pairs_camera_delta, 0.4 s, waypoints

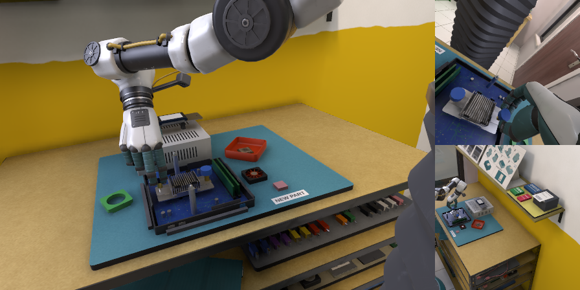R -123 61 549, 7 90 42, 24 39 -89, 17, tips 14 30 124, 25 62 125, 6 62 125, -10 43 56, -22 42 51. Base. Camera 356, -7 -90 -42

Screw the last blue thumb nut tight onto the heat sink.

position x=-1 y=-4 z=-2 rotation rx=+0.0 ry=+0.1 rz=-0.1 grip=-14 thumb thumb_x=+2 thumb_y=+16 thumb_z=-5 index index_x=-2 index_y=-9 index_z=-3 middle middle_x=+1 middle_y=-5 middle_z=-2 ring ring_x=+0 ring_y=+0 ring_z=+0 little little_x=+1 little_y=-1 little_z=+0 | base forward=+0 left=+0 turn_left=+0.0
